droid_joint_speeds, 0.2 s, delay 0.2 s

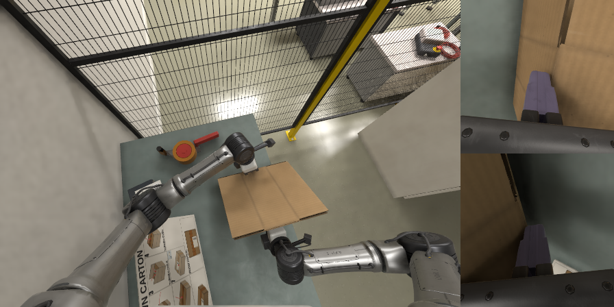R joints 24 46 -103 129 -27 -78 0, 230 -139 1019, 64 16 -76, -73 -19 -65, 0. L joints 33 4 -58 83 44 -84 -18, 439 -84 1043, -6 -32 -94, -96 -24 14, 0. Torso joints 635. Base. Head 0 69. Camera 216 0 1758, 36 0 -93, 0 -100 0

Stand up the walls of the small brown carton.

[-0.11, -0.09, -0.13, -0.42, -0.20, 0.22, 0.26, 1.00, 0.07, -0.01, 0.03, -0.12, 0.04, 0.02, -0.08, 1.00, -0.003, 0.000, 0.000, 0.00, 0.00, 0.00]
